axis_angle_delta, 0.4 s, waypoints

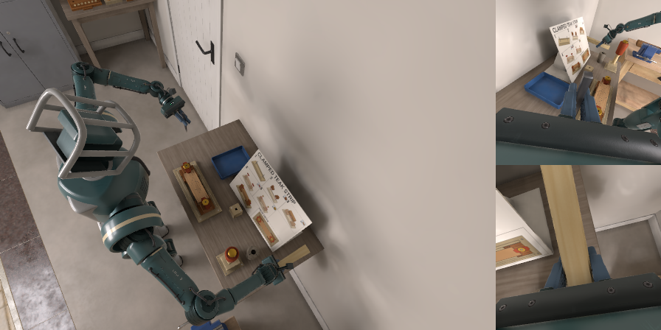R 503 -536 884, 53 1 -85, -1 -100 -2, 33. L 413 231 1092, 31 -89 -34, -94 -33 0, 8. Base. Camera 179 -541 2189, 31 35 -88, 86 -50 10

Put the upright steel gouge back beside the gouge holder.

right position: -0.1 0.1 -5.5; rotation: -0.08 0.02 -1.00 0.4; gripper: 0.0
left position: 0.0 0.0 0.0; gripper: 0.0
base: 0.0 0.0 0.0
